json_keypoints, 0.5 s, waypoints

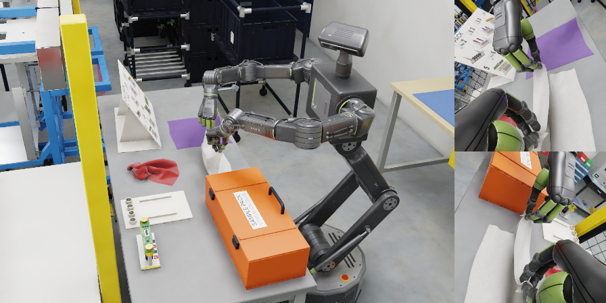R 537 -113 138, 1 0 -100, 36 93 0, 0, tips 16 43 122, 24 55 124, 7 55 124, -10 43 56, -22 42 51. L 538 44 143, 0 -1 -100, -41 91 -1, 0, tips 16 -44 122, 24 -56 124, 6 -56 124, -10 -43 56, -22 -42 51. Base. Camera 965 1687 1257, -22 -80 -55, -97 25 3
{"right": {"points": [536.1, -112.9, 258.4, 533.2, -122.7, 138.4, 540.5, -104.1, 138.4], "thumb": [15.7, 43.4, 122.2], "index": [23.7, 55.4, 124.1], "middle": [6.7, 55.5, 124.0], "ring": [-10.5, 42.9, 55.9], "little": [-21.9, 41.6, 51.1]}, "left": {"points": [538.8, 45.4, 262.6, 534.2, 53.4, 142.5, 542.4, 35.1, 142.7], "thumb": [15.7, -43.5, 121.8], "index": [23.5, -56.5, 124.4], "middle": [5.8, -56.2, 124.2], "ring": [-10.0, -42.7, 56.0], "little": [-21.8, -42.0, 51.0]}, "base": [0.0, 0.0, 0.000]}

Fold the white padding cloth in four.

{"right": {"points": [559.1, -113.7, 238.0, 555.6, -123.0, 118.0, 562.9, -104.4, 118.0], "thumb": [16.6, 55.3, 116.8], "index": [22.0, 49.3, 122.1], "middle": [6.0, 48.4, 120.7], "ring": [-10.7, 43.3, 55.6], "little": [-21.2, 40.8, 51.6]}, "left": {"points": [560.7, 45.3, 242.1, 555.8, 53.7, 122.0, 564.1, 35.4, 122.1], "thumb": [16.6, -55.2, 116.9], "index": [22.0, -50.7, 122.2], "middle": [6.0, -49.7, 120.9], "ring": [-10.1, -42.9, 55.9], "little": [-21.3, -41.2, 51.1]}, "base": [0.3, 0.2, 0.000]}
